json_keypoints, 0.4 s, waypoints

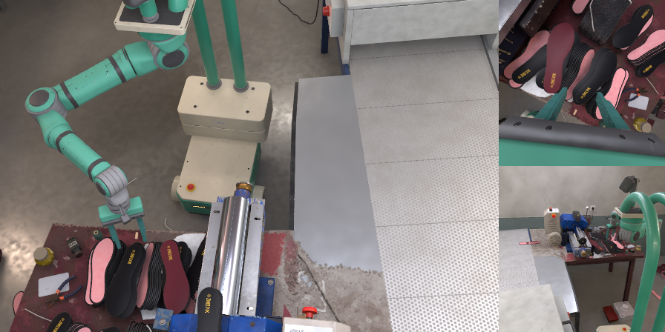R 647 -25 968, 26 2 -96, 47 -88 10, 72. Camera 1234 614 2582, -49 -17 -86, -18 98 -8
{"arm": {"points": [616.1, -27.6, 1083.8, 625.8, 15.9, 963.2, 669.2, -65.2, 972.9]}}

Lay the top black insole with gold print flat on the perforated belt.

{"arm": {"points": [616.9, -42.7, 1046.5, 656.9, 3.7, 933.4, 676.3, -86.5, 941.1]}}
